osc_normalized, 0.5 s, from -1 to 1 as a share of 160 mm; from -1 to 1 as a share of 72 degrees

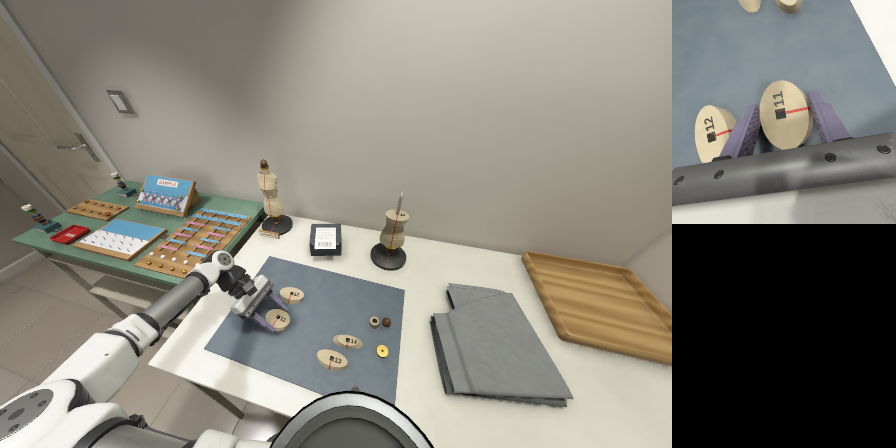R 544 231 32, -18 -68 -71, -97 25 0, 56. Base. Head 9 40. Camera 254 13 657, 75 12 -65, 15 -99 0

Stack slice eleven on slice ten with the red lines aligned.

[0.271, -0.279, 0.393, -0.005, -0.001, 0.018, 0.17, 0.000, 0.000, 0.000, 0.000, 0.000]
